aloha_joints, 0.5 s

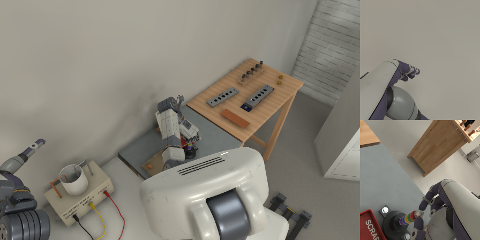R joints 41 7 52 67 -62 -115 111, 407 -556 112, 1 0 -100, -99 -13 -1, 6, tips 17 32 106, 18 61 109, 6 45 62, -10 43 56, -22 42 51. L joints 55 22 -33 129 12 -71 119, 556 24 621, 51 -86 -3, -85 -50 -16, 96, tips 15 12 123, 21 -106 124, 4 -106 125, -13 -107 122, -28 -104 102. Torso joints 900. Base. Camera 22 145 1098, 37 -58 -73, -85 -53 0
[0.952, 0.385, -0.575, 2.254, 0.218, -1.241, 2.069, 1.00, 0.015, 0.012, 0.123, 0.021, -0.106, 0.124, 0.004, -0.106, 0.125, -0.013, -0.107, 0.122, -0.028, -0.104, 0.102, 0.721, 0.128, 0.909, 1.172, -1.086, -2.013, 1.933, 0.06, 0.017, 0.032, 0.106, 0.018, 0.061, 0.109, 0.006, 0.045, 0.062, -0.010, 0.043, 0.056, -0.022, 0.042, 0.051, 0.900, 0.000, 0.000, 0.000]

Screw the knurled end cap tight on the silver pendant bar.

[0.949, 0.386, -0.576, 2.256, 0.216, -1.240, 2.070, 1.00, 0.015, 0.012, 0.123, 0.021, -0.106, 0.124, 0.004, -0.106, 0.125, -0.013, -0.107, 0.122, -0.028, -0.104, 0.102, 0.731, 0.122, 0.922, 1.184, -1.108, -2.012, 1.918, 0.25, 0.017, 0.017, 0.107, 0.016, 0.077, 0.108, 0.006, 0.044, 0.072, -0.010, 0.041, 0.064, -0.022, 0.041, 0.056, 0.901, 0.000, 0.000, 0.000]
